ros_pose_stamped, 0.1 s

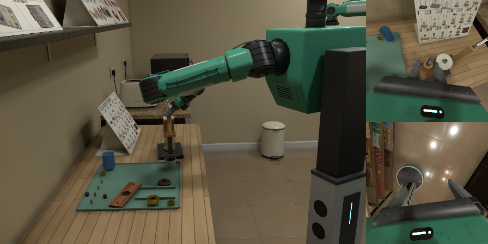R 374 -445 1349, 0 0 -100, 0 -100 0, 110. L 610 373 1088, 55 45 -70, 63 -78 0, 35. Camera -974 1066 1555, 86 -42 -29, -44 -90 -3
right_pose: {position: {x: 0.3745, y: -0.4452, z: 1.3488}, orientation: {x: -1.000, y: 0.000, z: 0.001, w: 0.000}}
right_gripper: {position: 0.1100}
left_pose: {position: {x: 0.6095, y: 0.3735, z: 1.0876}, orientation: {x: -0.870, y: -0.308, z: -0.362, w: 0.128}}
left_gripper: {position: 0.0347}

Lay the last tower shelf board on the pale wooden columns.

right_pose: {position: {x: 0.3743, y: -0.4454, z: 1.3487}, orientation: {x: -1.000, y: 0.001, z: 0.001, w: 0.001}}
left_pose: {position: {x: 0.5941, y: 0.3648, z: 1.0982}, orientation: {x: -0.870, y: -0.310, z: -0.362, w: 0.129}}
